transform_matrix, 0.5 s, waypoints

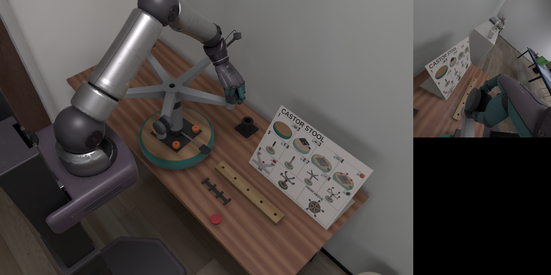R 618 16 406, 3 -1 -100, -5 -100 1, 40, tips 15 16 124, 24 63 126, 6 77 125, -10 42 56, -22 42 51. Base. Camera -88 -613 1307, 43 47 -77, 75 -67 1
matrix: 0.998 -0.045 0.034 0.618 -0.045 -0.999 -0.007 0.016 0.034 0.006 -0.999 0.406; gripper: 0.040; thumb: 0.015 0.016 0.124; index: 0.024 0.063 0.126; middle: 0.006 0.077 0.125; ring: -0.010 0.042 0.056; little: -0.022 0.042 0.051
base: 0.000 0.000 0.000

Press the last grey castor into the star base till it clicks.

matrix: 0.998 -0.046 0.034 0.618 -0.045 -0.999 -0.004 0.016 0.034 0.003 -0.999 0.403; gripper: 0.026; thumb: 0.015 0.015 0.124; index: 0.024 0.062 0.126; middle: 0.006 0.076 0.125; little: -0.021 0.041 0.051
